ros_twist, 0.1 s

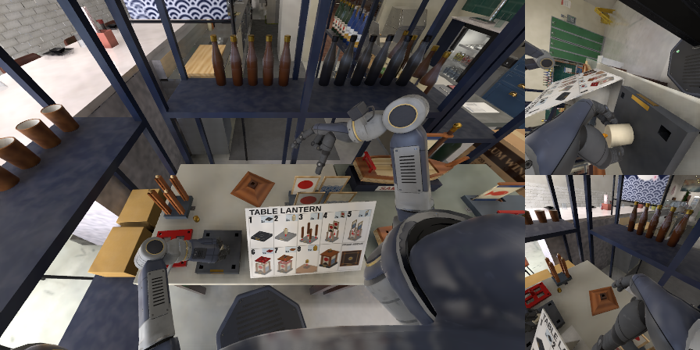R 423 -243 389, -9 49 -87, 99 17 0, 96, tips 15 -12 123, 24 105 124, 6 106 125, -10 40 67, -22 39 60. L 349 86 63, 47 -30 -83, 51 86 -2, 37, tips 13 -20 125, 24 -72 126, 7 -71 125, -10 -43 56, -22 -42 51. Base. Head -15 51. Camera 106 -22 753, 61 -17 -78, -27 -96 0

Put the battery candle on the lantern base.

right_twist: {linear: {x: 0.000, y: 0.000, z: 0.000}, angular: {x: 0.00, y: 0.00, z: 0.00}}
right_gripper: {position: 0.096}
right_thumb: {thumb_x: 0.000, thumb_y: 0.000, thumb_z: 0.000}
right_index: {index_x: 0.000, index_y: 0.000, index_z: 0.000}
right_middle: {middle_x: 0.000, middle_y: 0.000, middle_z: 0.000}
right_ring: {ring_x: 0.000, ring_y: 0.000, ring_z: 0.000}
right_little: {little_x: 0.000, little_y: 0.000, little_z: 0.000}
left_twist: {linear: {x: -0.008, y: 0.004, z: 0.017}, angular: {x: 0.00, y: 0.00, z: 0.00}}
left_gripper: {position: 0.052}
left_thumb: {thumb_x: 0.010, thumb_y: 0.057, thumb_z: 0.000}
left_index: {index_x: 0.000, index_y: -0.058, index_z: 0.000}
left_middle: {middle_x: 0.000, middle_y: -0.079, middle_z: 0.000}
left_ring: {ring_x: 0.005, ring_y: -0.004, ring_z: 0.025}
left_little: {little_x: 0.006, little_y: 0.020, little_z: 0.020}
cmd_vel: {linear: {x: 0.000, y: 0.000}, angular: {z: 0.00}}
head: {pan: 0.00, tilt: 0.00}
